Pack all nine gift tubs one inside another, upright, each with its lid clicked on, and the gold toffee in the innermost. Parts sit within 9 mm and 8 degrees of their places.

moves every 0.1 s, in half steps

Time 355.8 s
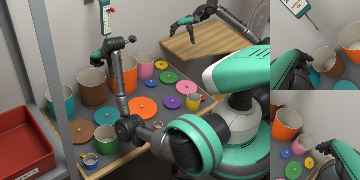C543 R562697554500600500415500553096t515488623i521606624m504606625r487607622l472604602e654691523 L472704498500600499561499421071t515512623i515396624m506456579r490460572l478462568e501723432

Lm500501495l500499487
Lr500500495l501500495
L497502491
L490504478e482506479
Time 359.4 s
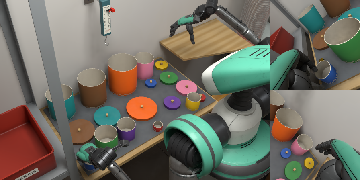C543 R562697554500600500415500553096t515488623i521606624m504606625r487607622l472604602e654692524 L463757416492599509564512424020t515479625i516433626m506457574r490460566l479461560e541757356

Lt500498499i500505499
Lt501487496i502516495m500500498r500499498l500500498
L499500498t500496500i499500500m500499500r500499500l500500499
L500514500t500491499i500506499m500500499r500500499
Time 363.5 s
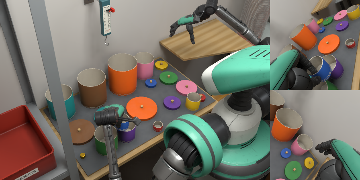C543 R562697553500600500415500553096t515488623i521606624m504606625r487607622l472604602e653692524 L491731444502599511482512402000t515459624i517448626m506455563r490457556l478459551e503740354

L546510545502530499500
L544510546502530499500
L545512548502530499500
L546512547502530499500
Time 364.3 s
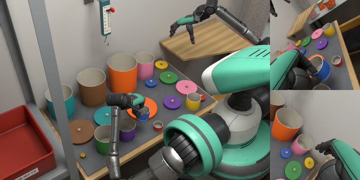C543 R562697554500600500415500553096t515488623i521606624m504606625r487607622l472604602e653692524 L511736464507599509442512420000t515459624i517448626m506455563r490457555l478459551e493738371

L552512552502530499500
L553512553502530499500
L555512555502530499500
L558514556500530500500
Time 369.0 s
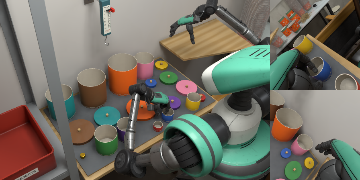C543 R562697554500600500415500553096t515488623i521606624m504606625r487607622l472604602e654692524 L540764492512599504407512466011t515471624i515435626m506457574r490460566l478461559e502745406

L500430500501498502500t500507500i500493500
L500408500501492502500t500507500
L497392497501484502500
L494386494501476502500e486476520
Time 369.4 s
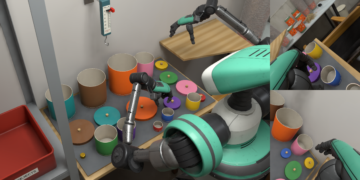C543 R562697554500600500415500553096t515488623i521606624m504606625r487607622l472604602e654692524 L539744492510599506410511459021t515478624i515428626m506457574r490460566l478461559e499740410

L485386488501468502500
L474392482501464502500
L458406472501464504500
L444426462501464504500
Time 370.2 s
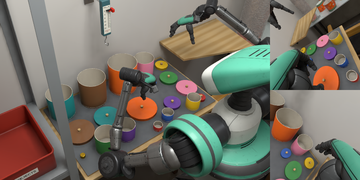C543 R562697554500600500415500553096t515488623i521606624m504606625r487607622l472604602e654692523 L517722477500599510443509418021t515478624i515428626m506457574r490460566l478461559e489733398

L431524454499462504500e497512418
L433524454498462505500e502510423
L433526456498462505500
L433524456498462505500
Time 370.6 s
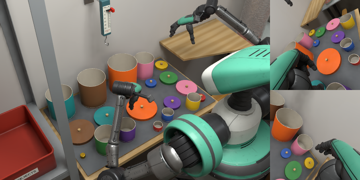C543 R562697554500600500415500553096t515488623i521606624m504606625r487607622l472604602e654692524 L503727468494599509467507406021t515478624i515428626m506457574r490460566l478461559e489735381

L433524456497462503500
L433524456497462503500
L432526456498462505500
L432526456498462505500
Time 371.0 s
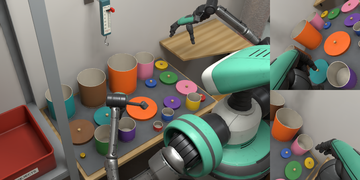C543 R562697553500600500415500553096t515488623i521606624m504606625r487607622l472604602e654692524 L488732458490599506494505400021t515478624i515428626m506457574r490460566l478461559e492735366

L431524454497462503500e524506455
L431524454495460504500e525508463
L428526453495460504500
L424528453496462506500
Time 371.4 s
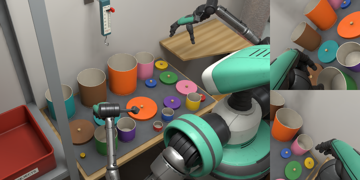C543 R562697554500600500415500553096t515488623i521606624m504606625r487607622l472604602e654691523 L474737448487599500522503403021t515478624i515428626m506457574r490460566l478461559e497736357

L421534451495462504500
L421538450495462504500
L423554451495462504500
L429570455497462503500t500497500i500504500
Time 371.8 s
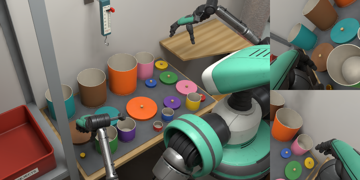C543 R562697554500600500415500553096t515488623i521606624m504606625r487607622l472604602e654692523 L457747438486599494548501412021t515478624i515428626m506457574r490460566l478461559e503738352

L445584464496466501500t500495500i500506500
L462590477496472501500t500501500i500499500
L481578490496482501500
L492558496498488501500
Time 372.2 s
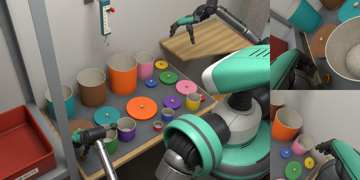C543 R562697553500600500415500553096t515488623i521606624m504606625r487607622l472604602e654692523 L450763433487599489563500422021t515478624i515428626m506457574r490460566l478461559e510742350

L500530500t500501500
hold
hold
L500500500
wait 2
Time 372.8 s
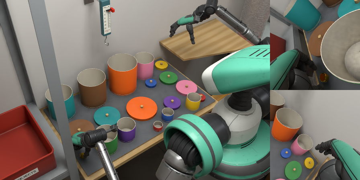C543 R562697553500600500415500553096t515488623i521606624m504606625r487607622l472604602e654692523 L450766433487599489564500423022t515479624i515427626m506457574r490460566l478461559e511743350

L500512500
L501522502
L500526500
L498522501
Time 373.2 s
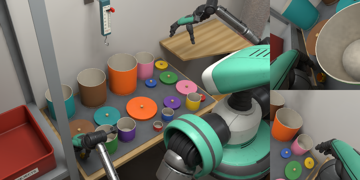C543 R562697554500600500415500553096t515488623i521606624m504606625r487607622l472604602e654692523 L450769434487599489564500423022t515479624i515427626m506457574r490460566l478461559e512744350

L500518500
L500514500
hold
hold
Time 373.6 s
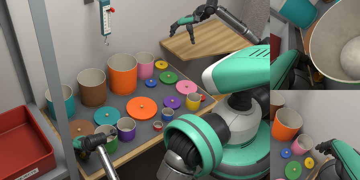C543 R562697554500600500415500553096t515488623i521606624m504606625r487607622l472604602e654692523 L450772434487599489564500423022t515479624i515427626m506457574r490460566l478461559e513745349

hold
Lt500495500i499506500
hold
Lt500495500i500507500
Lt500496500i501508500
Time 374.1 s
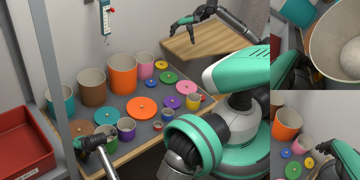C543 R562697554500600500415500553096t515488623i521606624m504606625r487607622l472604602e654692523 L450772434487599489564500423015t515474624i515432626m506457574r490460566l478461559e513745349

Lt500496500i501507500
Lt500496500i501508499
Lt500500499i500504499
Lt500496499i501508498
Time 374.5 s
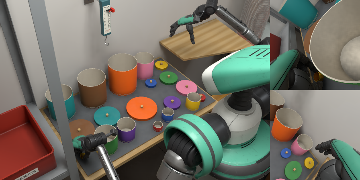C543 R562697554500600500415500553096t515488623i521606624m504606625r487607622l472604602e654692523 L450772434487599489564500423010t515472625i515437626m506457574r490460566l478461559e513745349

Lt501491498i502511497m500500497r500500497l501500498
Lt501487497i502513496
L500492500m500500497r500500497l501499497
L500476500t501487497m500500497r500500497
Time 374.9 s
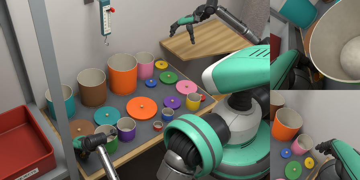C543 R562697554500600500415500553096t515488623i521606624m504606625r487607622l472604602e654692523 L450772434487599489564500423009t515471624i515439626m507457571r490460563l479461557e513744349

L501452504501502502500i502512496m500500497r500500497l501500498
L503430508501504502500m500500497r500500497l500500498
L509412518500506500500
L516404533499510498500t501488497m500500497r500499497l500500498
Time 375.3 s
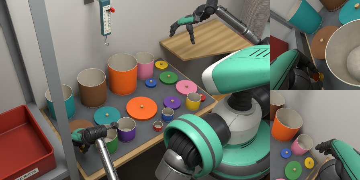C543 R562697553500600500415500553096t515488623i521606624m504606625r487607622l472604602e654692523 L451759435486598490562501422009t515471624i515439626m507456568r490460560l479460554e508742351

L526406550499512498500
R500500500 L534418566500512500500m500500497r500499498l500499498
L543436578500512500500
L550454586500514500500m500499498r499499498l500499498
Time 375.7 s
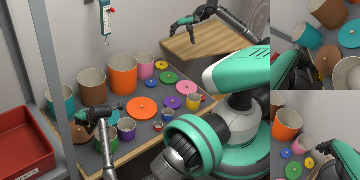C543 R562697553500600500415500553096t515488623i521606624m504606625r487607622l472604602e654692523 L458742448485598490555500417009t515471624i515439626m507456565r490459558l479459552e495737362

L559470589500516500500
L567484589502516499500
L574496584502516499500m500499499r500498499l500499499
L582506577502516499500
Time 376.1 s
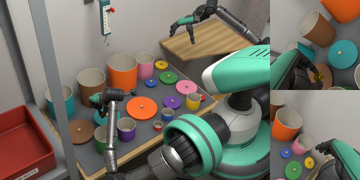C543 R562697553500600500415500553096t515488623i521606624m504606625r487607622l472604602e654692523 L471738466484598492546500411009t515471624i515439626m507455563r490458556l478459551e490736378

L590514563502516499500
L596520551501516497500
L603524538501516497500
L607526526500516500500
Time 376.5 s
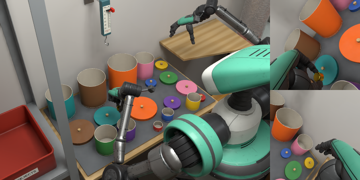C543 R562697553500600500415500553096t515488623i521606624m504606625r487607622l472604602e654692523 L491742478484598494535500406009t515471624i515439626m507455563r490457555l478458550e493740388

L608528513500516500500
L610530504502514499500
L609532495502512499500
L607536490499512498500
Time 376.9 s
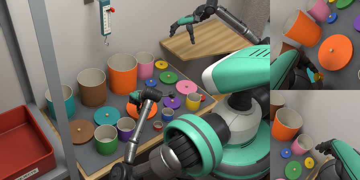C543 R562697553500600500415500553096t515488623i521606624m504606625r487607622l472604602e654692523 L513748479483598496526500403009t515471624i515439626m507455563r490457555l478458550e499745392

L601540485499512498500
L590544485499510498500
L570546488500508500500
L544544493500506500500
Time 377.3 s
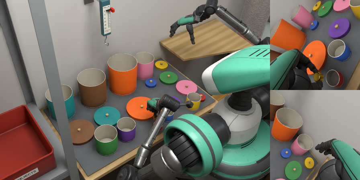C543 R562697553500600500415500553096t515488623i521606624m504606625r487607622l472604602e654692523 L532757477483598497518500402009t515471624i515439626m507455563r490457555l478458550e505750391

L522532496
L508516497
hold
hold
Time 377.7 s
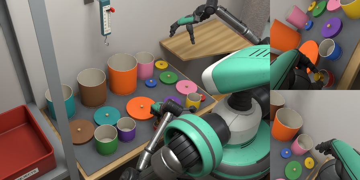C543 R562697553500600500415500553096t515488623i521606624m504606625r487607622l472604602e654692523 L535762476483598497517500401009t515471624i515439626m507455563r490457555l478458550e506751389

hold
L496506501
L494516502t502488497
L496518501
L500514500t501491498i501509498
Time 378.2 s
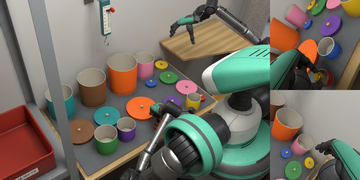C543 R562697553500600500415500553096t515488623i521606624m504606625r487607622l472604602e654692523 L534764477483598497517500401010t515471624i515439626m507455563r490457555l478458550e506751387

L500508500t500497499i500503499
Lt500501500i500499500
hold
Lt500502500i500498500
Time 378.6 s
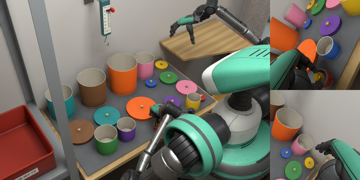C543 R562697553500600500415500553096t515488623i521606624m504606625r487607622l472604602e654692523 L534765477483598497517500401011t515472624i515438626m507455563r490457555l478458550e506751387

Lt500503500i500498500
Lt500506500i500493500m500500502r500501501l500501501
Lt500507500i500491499m500499504r500501502l501503503
Lt499507500m500501505r500502506l500501504
Lt499502500i499495500m499502508r500501504l501502504
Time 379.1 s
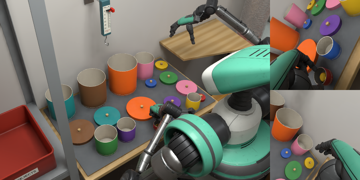C543 R562697553500600500415500553096t515488623i521606624m504606625r487607622l472604602e654692523 L534765477483598497517500401022t515479624i515430625m507454566r490458558l478460553e506751387

Lt500498500i499500500m499502507r500502506l501501505
Lt500497500r500501505l501501504
Li500502500r500501505l500500503
Lm500500501r500500502
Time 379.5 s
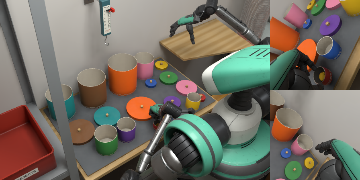C543 R562697553500600500415500553096t515488623i521606624m504606625r487607622l472604602e654692523 L534765477483598497517500401019t515477624i515429625m506457573r490460565l479461558e506751387

Lt500499500m500500501r500500501l500500501
hold
L500498500
L500482500
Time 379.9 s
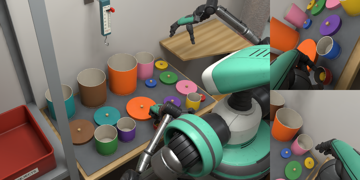C543 R562697553500600500415500553096t515488623i521606624m504606625r487607622l472604602e654692523 L534765477483598497517500401018t515476624i515430625m506457574r490460566l478461559e506751387

L503466503t500498500i500502500
L522454520t500496500i500504500
L544454540501500497500
L565462558501500496500t500499500i500501500
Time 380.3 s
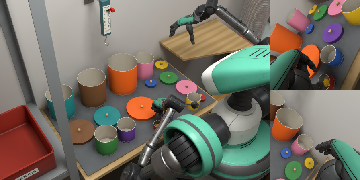C543 R562697553500600500415500553096t515488623i521606624m504606625r487607622l472604602e654692523 L538757480484599497517500401013t515473624i515432625m506457574r490460566l478461559e509752397

L577472568501500496500t500495499i500505499m500500499r500500499l500500499e543496604
L583476572501500496500t500501500i500501500m500500501r500500501l500500501e527476607
L583478572502500493500t500496499i500504499m500499500r500500499l501500500e510456605
L581480573502500493500t500501501i500500501m500499501r500500501l501500501e507444597
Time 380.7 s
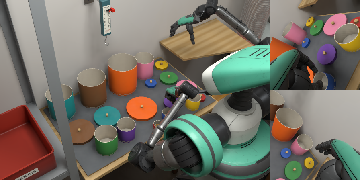C543 R562697554500600500415500553096t515488623i521606624m504606625r487607622l472604602e654692524 L555752495487599497517500402010t515471624i515435625m506457574r490460566l478461559e515747419

L581480573501500491500t500498500i500502500r500500499e528454586
L583480572503500490500t501494499i501506499m500500498r500499498l500499498e543456578
L585482572503502490500t500501500i500499500m500500501r500499500l500499500e536446577
L583480572504500492500m500500501r500500501l500500501e527428575
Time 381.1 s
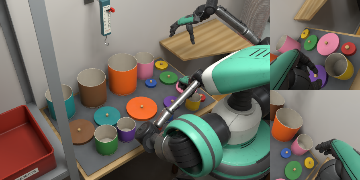C543 R562697553500600500415500553096t515488623i521606624m504606625r487607622l472604602e654692524 L572748510492600498517499401005t516467623i516438625m506456573r490459565l479460558e522736436

L581484573503500490500i499496501e530418572
L579500572e534422560
L575524567502500493500e536432549
L556554550502500493500e524450532
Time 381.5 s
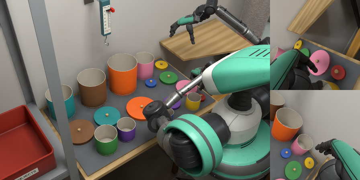C543 R562697553500600500415500553096t515488623i521606624m504606625r487607622l472604602e654692524 L589748525496600499517499401011t515471624i515434626m506456574r490460566l479461560e530720450

L535574532504500492500e508468516
L514570514502500493500e496482506
L504554505e496498499
L500530500e494504496
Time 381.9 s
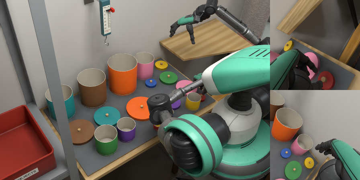C543 R562697554500600500415500553096t515488623i521606624m504606625r487607622l472604602e654692524 L594762530499600499517499402011t515471624i515434626m506456574r490460566l479461560e531716452

L500510500501500497500
hold
L499500498
hold
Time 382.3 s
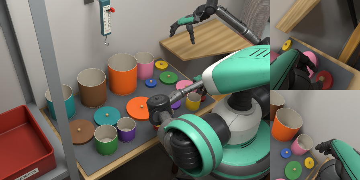C543 R562697553500600500415500553096t515488623i521606624m504606625r487607622l472604602e654692523 L594763530500600500517500402011t515471624i515434626m506456574r490460566l479461560e531716452

L499502498
L499510498
L499520498
L499524498
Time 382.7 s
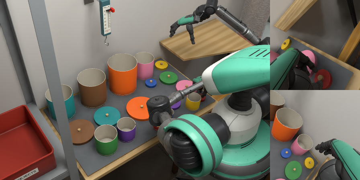C543 R562697553500600500415500553096t515488623i521606624m504606625r487607622l472604602e654692524 L594766529500600500517500401011t515471624i515434626m506456574r490460566l479461560e531717451

L499522498
L500516500
L500512500
hold
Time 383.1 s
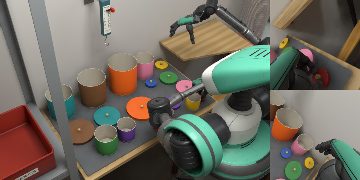C543 R562697553500600500415500553096t515488623i521606624m504606625r487607622l472604602e654692524 L594768529500600500517500402011t515471624i515435625m506456574r490460566l479461560e531718451

L499506498
Lt500498500i500503500
Lt500495500i500505500
hold
Lt500496500i501506500
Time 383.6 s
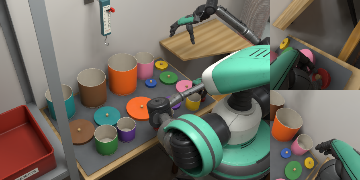C543 R562697553500600500415500553096t515488623i521606624m504606625r487607622l472604602e654692524 L594768530500600501517501401007t515468624i515436626m506456574r490460566l479461560e531719451

Lt500501500i501507500
Li501508499
Li501510499
Li501511499
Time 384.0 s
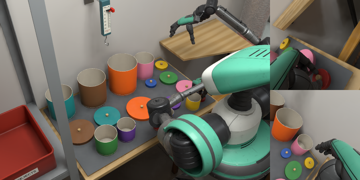C543 R562697553500600500415500553096t515488623i521606624m504606625r487607622l472604602e654692524 L594768530500600501517501402007t515469624i515439627m506456574r490460566l479461560e531718451

hold
Lt500496499i501509497l500500499
Lt501488498i503515495m500500497r500500497l500500498
Lt501483495i503520492l501500497
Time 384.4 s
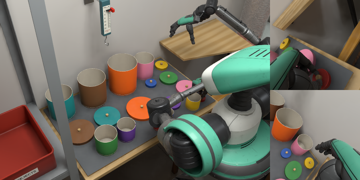C543 R562697553500600500415500553096t515488623i521606624m504606625r487607622l472604602e654692524 L594768530500600501517501402003t515467624i516443626m506456573r490460565l479461559e531718451

L501504496m500500497r500500497
L501492497m500500497r500500497l501499497
L501472497m500500497r500500497
L499442498m500500497r500500497l500500498
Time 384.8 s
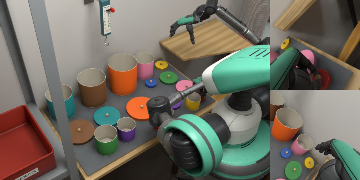C543 R562697554500600500415500553096t515488623i521606624m504606625r487607622l472604602e654692523 L594765529500600500517500402002t515467624i516444626m506456569r490460561l479460555e531718451

L497418497t502485495m500500497r500500497l500500498e486452514
L492402496e477420519
L488394491m500500497r500499497l500499498e470400517
L481394483e465388510
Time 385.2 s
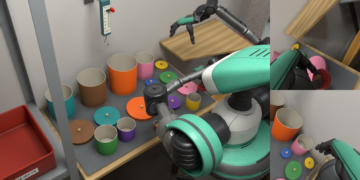C543 R562697553500600500415500553096t515488623i521606624m504606625r487607622l472604602e654692523 L592744528500600500517500401002t515467624i516444626m506456566r491459558l479460553e526704454

L472400474m500500497l500499498e459398498
L452424460r499499499e443416482
L434454445e425448467
L421490433m500499499r499499499l500499499e409484452
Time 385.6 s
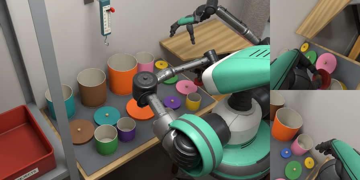C543 R563697553500600500415500553096t515488623i521606624m504606625r487607622l472604602e654692524 L582731519500600501517501402002t515467624i516444626m506456564r490458557l478459551e514686451

L418514429e408512444
L418526429e415528439
L418532429
L418530429
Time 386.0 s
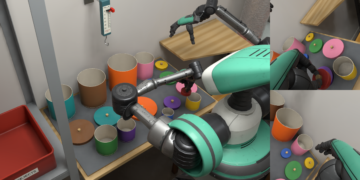C543 R562697553500600500415500553096t515488623i521606624m504606625r487607622l472604602e654692523 L565736504500600501517501401002t515467624i516444626m506455563r490458556l478458551e496690438

L417530428
L417532428e431512408
L417532428
L418534429
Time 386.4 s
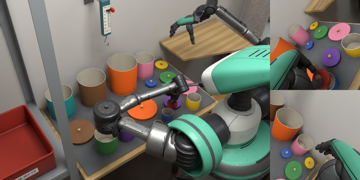C543 R562697553500600500415500553096t515488623i521606624m504606625r487607622l472604602e654692524 L547742490500600501517501401002t515467624i516444626m506455563r490458556l478458551e482693419

L423538434
L435552442
L450562456e483520421
L469560473e493518451
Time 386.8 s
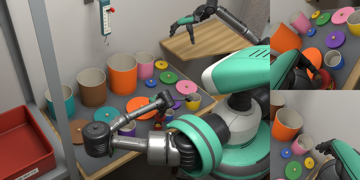C543 R562697553500600500415500553096t515488623i521606624m504606625r487607622l472604602e654692524 L535753479500600500517500401002t515467624i516444626m506455563r490458556l478458551e475698399

L487546488e499516479
L497526497
L500510500
hold
